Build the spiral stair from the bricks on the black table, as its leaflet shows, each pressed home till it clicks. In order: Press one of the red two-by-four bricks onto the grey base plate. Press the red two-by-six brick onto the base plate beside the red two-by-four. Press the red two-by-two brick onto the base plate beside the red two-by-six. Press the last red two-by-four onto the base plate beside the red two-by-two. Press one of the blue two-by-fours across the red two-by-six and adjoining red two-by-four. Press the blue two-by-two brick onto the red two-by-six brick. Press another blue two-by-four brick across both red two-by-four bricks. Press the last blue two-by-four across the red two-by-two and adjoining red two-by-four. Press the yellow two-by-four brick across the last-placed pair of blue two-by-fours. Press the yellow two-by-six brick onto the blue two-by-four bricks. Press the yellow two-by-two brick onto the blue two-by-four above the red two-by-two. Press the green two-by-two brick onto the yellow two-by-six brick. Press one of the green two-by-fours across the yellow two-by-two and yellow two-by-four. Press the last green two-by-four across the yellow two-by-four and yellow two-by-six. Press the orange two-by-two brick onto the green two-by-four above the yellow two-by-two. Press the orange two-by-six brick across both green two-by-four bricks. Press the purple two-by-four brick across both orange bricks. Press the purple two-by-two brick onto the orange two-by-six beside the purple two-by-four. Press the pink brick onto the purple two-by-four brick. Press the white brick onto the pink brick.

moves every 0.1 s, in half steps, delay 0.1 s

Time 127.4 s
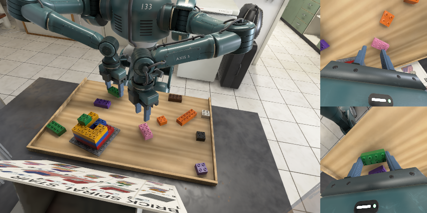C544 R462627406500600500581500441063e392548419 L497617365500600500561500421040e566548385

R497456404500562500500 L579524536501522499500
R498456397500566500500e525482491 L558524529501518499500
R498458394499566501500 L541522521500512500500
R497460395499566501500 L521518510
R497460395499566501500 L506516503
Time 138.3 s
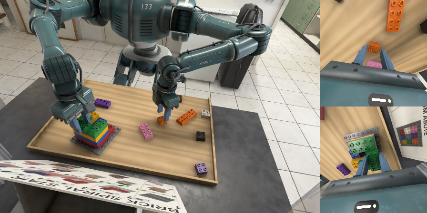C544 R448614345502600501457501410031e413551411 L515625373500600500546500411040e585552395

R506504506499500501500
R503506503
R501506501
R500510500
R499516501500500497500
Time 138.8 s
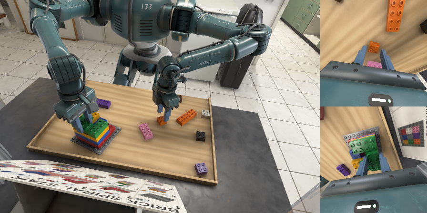C544 R449615346500600500457500410031e412550411 L515625373500600500546500411040e585552395

R499522501
R500532503
R500538503500500497500
R500542503501500496500
R499540504
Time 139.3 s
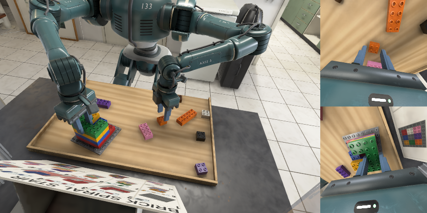C544 R449616346502600499456500410031e412552411 L515625373500600500546500411040e585552395

hold
hold
L499504496
L499518496
R500536503 L499534496
R499520501503500503500 L497538497
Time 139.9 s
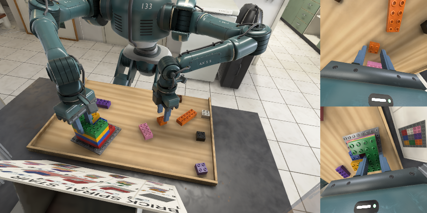C544 R449617346503600498456500410031e411552411 L515626373500600500546500411040e584553394

R500502500503500506510 L499532496500498500477
R500500500 L500518497
R500498500 L500504500500500500500
hold
R500496500
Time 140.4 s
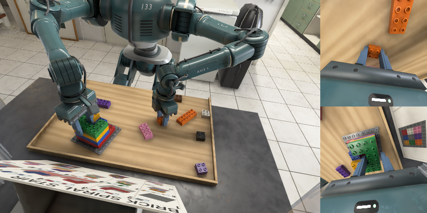C544 R449616346500600500456500410041e412551411 L514633372500600500547500412031e583555394

R500476500
R499456507501498501500
R499456535501496501500
R499472569500494500500
R499488598500490500500
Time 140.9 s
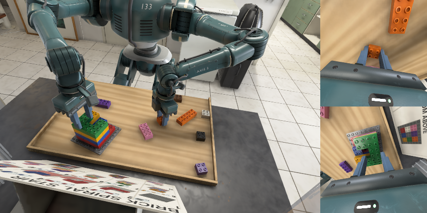C544 R449609349500600500458500409041e409547413 L514633372500600500547500412031e583555394

R501498613501488499500e427464537
R501506619501488499500 L500492500
R499508620501488499500 L496480499
R499510620503488500500 L473462487500490500500
R499510617503490500500 L445450473500480500500
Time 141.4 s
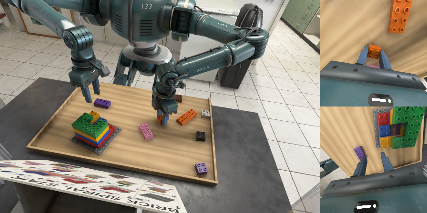C544 R449608379500600499467499405041e390538423 L514631372500600500547500412031e583554394

R499512609503490500500 L419448462499472499500e426470461
R499514598503490500500 L404448458499468499500e406468458
R500518574501494499500 L398448455500466500500e401472464
R499520550500496500500 L398450455499466501500
R500514525 L398450455499466501500
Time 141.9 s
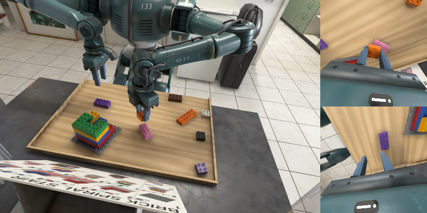C544 R449612405500600500476500403041e381536430 L492616363500600501568500427031e563547384

L399450457499466501500
L406458458499470501500
L418468464499472499500
L438492472499478499500
L456514482499486501500
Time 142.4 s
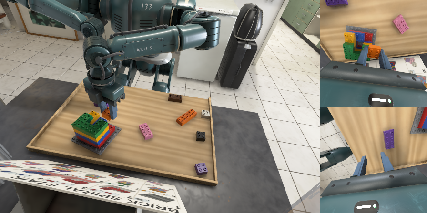C544 R449613409500600500477500403041e381536430 L466604352500600501587500451031e535544381

L480522489499492501500
L496516496e494504500
L500510500e501496501
hold
L500500500
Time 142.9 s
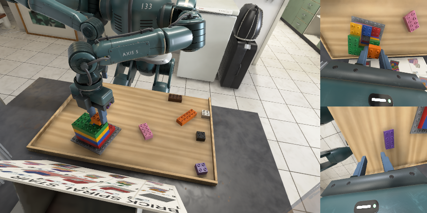C544 R449613408500600500477500403041e381536430 L460608349500600500590500457031e528546381

hold
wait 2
L503510503
L506518506503498500500
L504518504
L501510501
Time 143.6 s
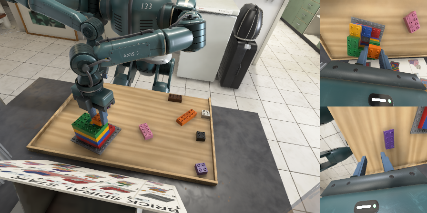C544 R449613409500600500477500403041e381536430 L461610350500600501591500458031e529547381

L500506500
L500506500
L501510501
L501514501
L501518501
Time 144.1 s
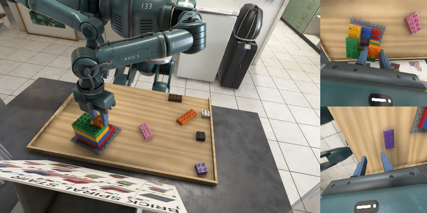C544 R449613409500600500477500403041e381536430 L461611350500600501591501458031e529548381

L501522501
hold
L501518501503500497500
hold
hold
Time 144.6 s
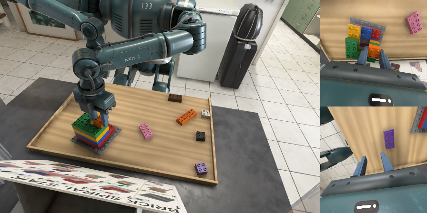C544 R449613409500600500477500403041e381536430 L461612350500600501591501458031e529549381

L501510501
L500504500501500499510
hold
L500502500
hold
L500494500
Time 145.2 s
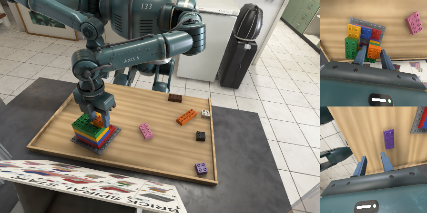C544 R449613409500600500477500403041e381536430 L461613350500600502591501458041e529549381

L500476500497500500500
L504456501
L534456511499504501500
L567472524500510500500e576470502
L591496533500512500500
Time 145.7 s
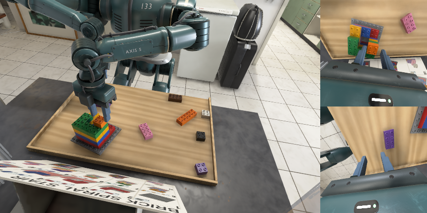C544 R449613409500600500477500403041e381536430 L464605351500600500590500457041e533545381

L601512538500514500500
L608524539501516499500
L609528540503516500500
L608530542503516500500e608512533
L608530542501516499500e601514540
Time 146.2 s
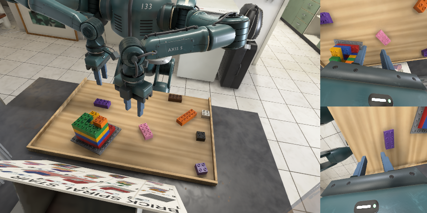C544 R449613408500600500477500403041e381536430 L491608361500600500583500445041e562544385

L606530540501516499500e596518548
L606530540501516499500e594520556
L606528540500516500500
L603528540500516500500
L596528536501514499500
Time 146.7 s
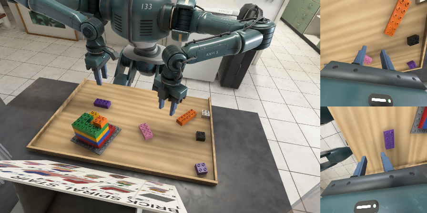C544 R449614409500600500477500403041e381537430 L520616371500600500574500433041e590549399

L584526532501512499500
L564526524501510499500
L543524517501506499500
L521520507
L507514501
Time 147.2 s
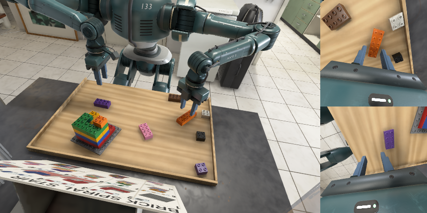C544 R449613409500600500477500403041e381536430 L540623379500600500567500425041e605556416

L500508500500500500500
hold
L500500500
hold
L500502500
L500516497
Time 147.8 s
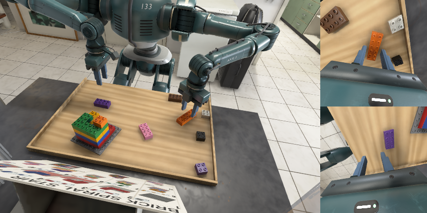C544 R449613409500600500477500403041e381536430 L541625379500600500567500425041e605557417

L500532497
L500536497
L500530500500500500477
L500518500
hold
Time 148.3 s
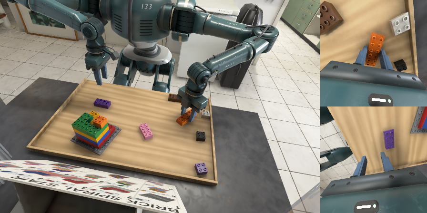C544 R449613409500600500477500403041e381536430 L541632379500600500567500425032e604558415

hold
L500500500
L500492500
L493482499500496500500
L466472489500478500500e479482470
L436468476500460500500e454474441
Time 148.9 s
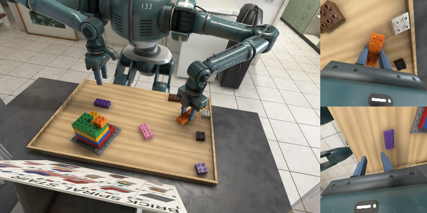C544 R449613409500600500477500403041e381536430 L540630378500600501569500428030e604558415

L414464465500446500500e435470424
L402462462500438500500
L398458461499436499500
L398458461497436500500
L397458460499436501500
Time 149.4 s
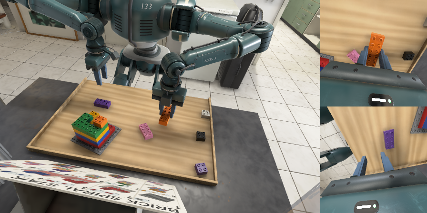C544 R449613408500600500477500403041e381536430 L515619369501600500596499474030e586550396

L395460461499434501500e404472452
L397460462499434501500e401470461
L398458461497436500500
L399458460499436499500
L397460460499434501500
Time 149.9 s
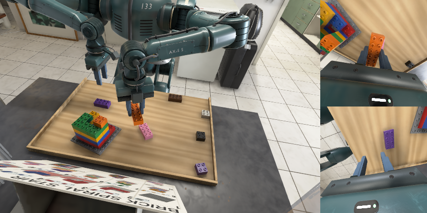C544 R449613409500600500477500403041e381536430 L486608359501600500594499534030e560543384

L395466461499434501500
L395472461497434500500
L402480462497438500500e385496508
L415490467497446500500e393500515
L436504473499460501500e418512515
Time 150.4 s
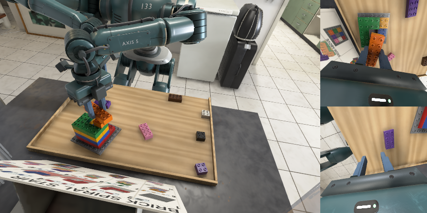C544 R449613408500600500477500403041e381536430 L458600349500600501558499582030e528541382

L456518482499472501500e445522510
L480522489
L494516497
L501508499500500500500
hold
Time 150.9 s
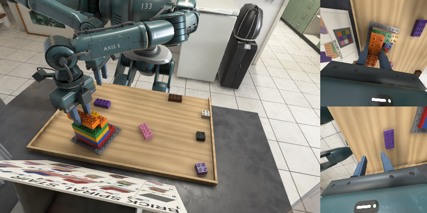C544 R449613408500600500477500403041e381536430 L450604346500600500543500590030e515545385

hold
hold
L497506503
L496512504500502503500
L499514504
L501514501501500501500
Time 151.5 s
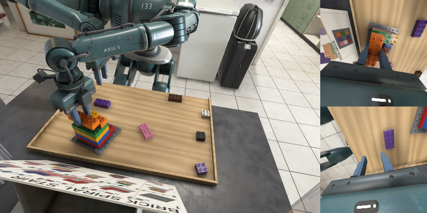C544 R449613409500600500477500403041e381536430 L450605346499600501543500590030e515546384

L501522501
L501526501
L501518501
L500510500
L500506500
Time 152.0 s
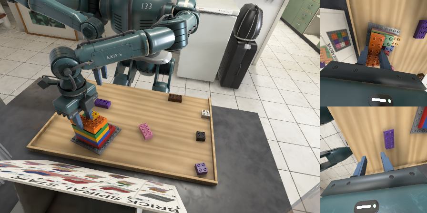C544 R449613408500600500477500403041e381536430 L450610346499600501543500590030e516548384

L500506500
L500512500
L501520501
L501530501501500499500
L503540503
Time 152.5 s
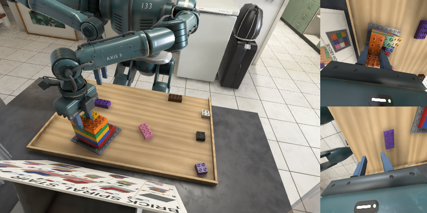C544 R449613409500600500477500403041e381536430 L450611346498600500543500590030e516549383

L503546503503500497500
L503546503
hold
hold
L501526501
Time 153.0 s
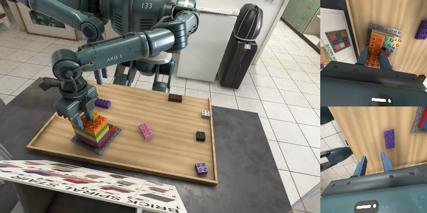C544 R449613409500600500477500403041e381536430 L450612346498600500543500590031e516550383

L501508501501500499510
L500504500
hold
hold
R500502497 L500494500e500490503
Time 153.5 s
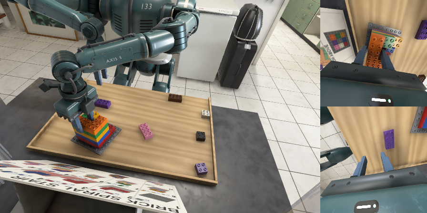C544 R449613409500600500477500403041e381536430 L450612346499600501543500590041e516550383

R500512480 L500474500e499478504
R501524462 L507454499499502499500
R504534448500498500500 L535458490499510499500
R504536442 L568474483500518497500
R504530450 L593494477501526499500
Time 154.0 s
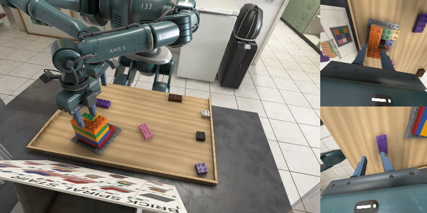C544 R450619400500600500477500403041e383540427 L455604345500600500548500588041e519545383

R501522465e513510487 L606510473500530500500e593494488
R500516480 L612520472500532500500
R500514494 L610524474503532500500
L610526474503532500500
L609524473500532500500
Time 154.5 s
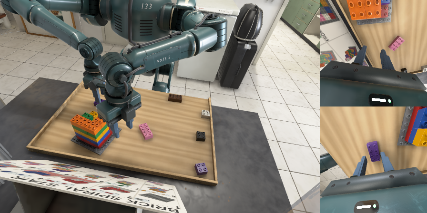C544 R450624393500600500477500403041e386544423 L484608338500600500571500571041e543545381

L610524471500532500500e575512512
L609524473501532499500e567510515
L609524473501532499500e564514518
L612524472500532500500e559518517
L612526472500532500500e552516518
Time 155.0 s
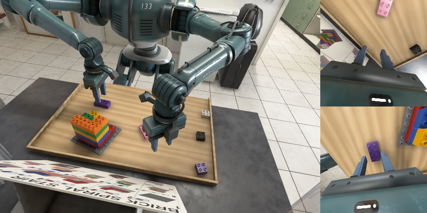C544 R450624393500600500477500403041e386543423 L514615330500600500589500546041e564549384

L609524473500530500500
L599522474500528500500
L588522477500526500500
L566524484501520499500
L545524488499514499500
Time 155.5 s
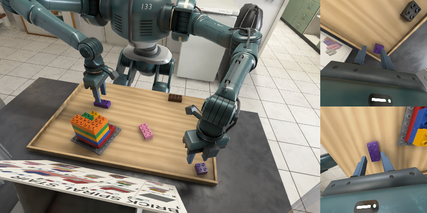C544 R450624393500600500477500403041e386544423 L541621323499600500598501521041e575554389

L523520494499508499500
L507514499
hold
hold
L500500500
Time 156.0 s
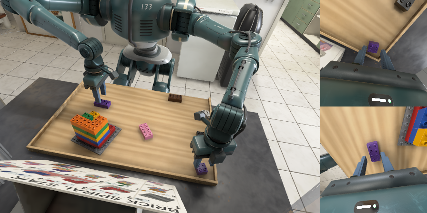C544 R450624393500600500477500403041e386544423 L546625322500600500599500516041e576557389

hold
R500504500
R500518497
R500534497
R500536497
R499530499500502500477
R500518500
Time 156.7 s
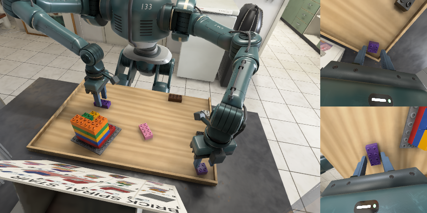C544 R450630393500600500478500403041e387547422 L546625322500600500599500516041e576557389

hold
hold
R500500500
R500492500
R500480497500496500500
R504462479500482500500
